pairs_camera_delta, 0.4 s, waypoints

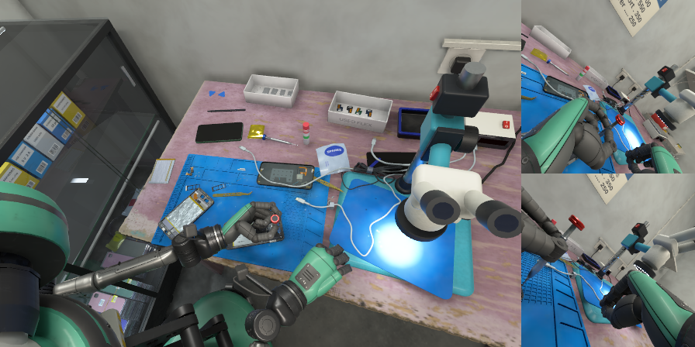R 159 183 624, 61 6 79, 46 -84 -29, 0, tips 13 40 123, 22 48 125, 4 50 125, -12 51 122, -28 53 109. L 49 120 636, 96 22 -16, -27 84 -47, 0, tips 19 -38 106, 19 -54 107, 7 -45 63, -10 -43 56, -22 -41 51. Camera 694, -15 -52 -84

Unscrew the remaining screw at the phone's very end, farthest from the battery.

R: position x=+0 y=+0 z=+1 grip=+1 thumb thumb_x=+2 thumb_y=+3 thumb_z=+0 index index_x=+0 index_y=+2 index_z=+0 middle middle_x=+0 middle_y=+0 middle_z=+0 ring ring_x=+0 ring_y=+0 ring_z=+0 little little_x=+0 little_y=+1 little_z=+0 | L: position x=-2 y=+0 z=-6 rotation rx=+2.2 ry=+8.3 rz=+13.0 thumb thumb_x=+2 thumb_y=-15 thumb_z=-8 index index_x=+3 index_y=+15 index_z=-11 middle middle_x=+0 middle_y=+0 middle_z=+0 ring ring_x=+0 ring_y=+0 ring_z=+0 little little_x=+1 little_y=+0 little_z=+1
